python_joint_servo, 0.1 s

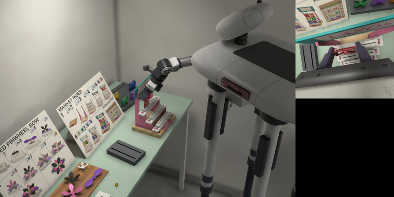R joints 58 97 -88 133 -104 68 51, 676 100 986, 40 22 -89, 47 -88 0, 59. Torso joints 678. Base. Camera -784 1132 2113, 69 -49 -54, -58 -81 0
arm.servo_j([1.019, 1.691, -1.538, 2.324, -1.823, 1.194, 0.895])
arm.gripper.move(0.059)
torso.move(0.678)
base.move(0.000, 0.000, 0.000)

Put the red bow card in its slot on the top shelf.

arm.servo_j([1.021, 1.681, -1.559, 2.332, -1.859, 1.184, 0.906])
arm.gripper.move(0.049)
